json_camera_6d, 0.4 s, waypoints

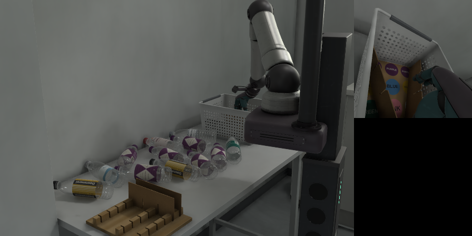R 317 -18 2064, 1 92 39, -34 -36 87, 96, tips 15 -13 123, 21 101 126, 3 106 126, -13 107 121, -28 105 102. Base. Camera 1453, -2 -96 -29
{"arm": {"position": [0.317, -0.018, 2.064], "rotation": [-0.939, 0.144, -0.311, -0.342, -0.360, 0.868], "gripper": 0.096, "thumb": [0.015, -0.013, 0.123], "index": [0.021, 0.101, 0.126], "middle": [0.003, 0.106, 0.126], "ring": [-0.013, 0.107, 0.121], "little": [-0.028, 0.105, 0.102]}, "base": [0.000, 0.000, 0.000]}

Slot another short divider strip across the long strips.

{"arm": {"position": [0.299, -0.029, 2.073], "rotation": [-0.987, 0.012, 0.161, 0.139, -0.445, 0.885], "gripper": 0.096, "thumb": [0.015, -0.013, 0.123], "index": [0.021, 0.106, 0.124], "middle": [0.004, 0.106, 0.126], "ring": [-0.013, 0.107, 0.121], "little": [-0.028, 0.105, 0.102]}, "base": [0.000, 0.000, 0.000]}
